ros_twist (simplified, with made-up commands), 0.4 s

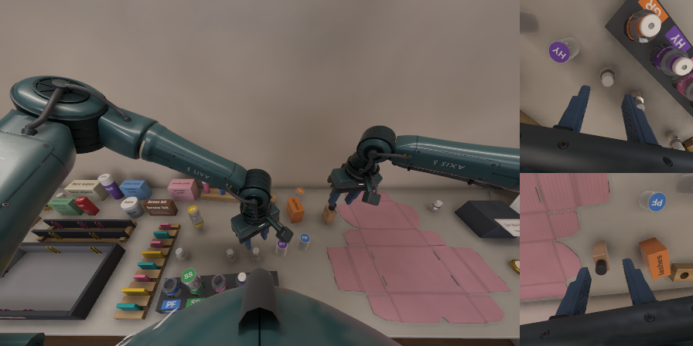R 444 -239 1007, 10 2 -99, -12 99 0, 42. L 352 10 948, 0 1 -100, -55 84 1, 42. Base. Head 0 41. Camera 113 0 1407, 75 0 -66, 0 -100 0

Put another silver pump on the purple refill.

right_twist: {linear: {x: 0.099, y: -0.216, z: 0.001}, angular: {x: 0.01, y: 0.11, z: -0.64}}
right_gripper: {position: 0.042}
left_twist: {linear: {x: -0.003, y: -0.002, z: -0.063}, angular: {x: 0.00, y: 0.00, z: 0.00}}
left_gripper: {position: 0.042}
cmd_vel: {linear: {x: 0.000, y: 0.000}, angular: {z: 0.000}}
head: {pan: 0.00, tilt: 0.00}
